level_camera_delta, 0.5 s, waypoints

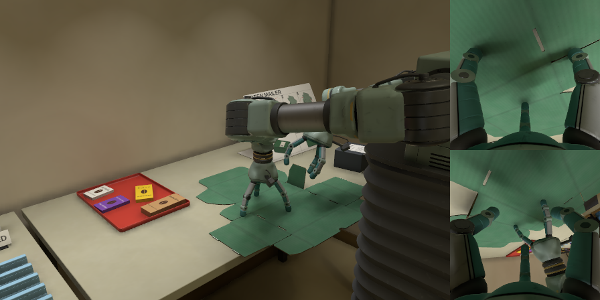R 239 474 1147, -42 89 -17, -56 -41 -72, 96, tips 0 -56 147, 48 28 147, -48 28 147. L 104 573 1099, 0 100 0, -78 0 -63, 142, tips 0 82 146, 71 -41 146, -71 -41 146. Base. Camera 1367, -1 33 94, 100 3 0

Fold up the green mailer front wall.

R567535397547481484501i501500500m500500500 L500512499500500500492t500492502i484506506m505502503 B500500500
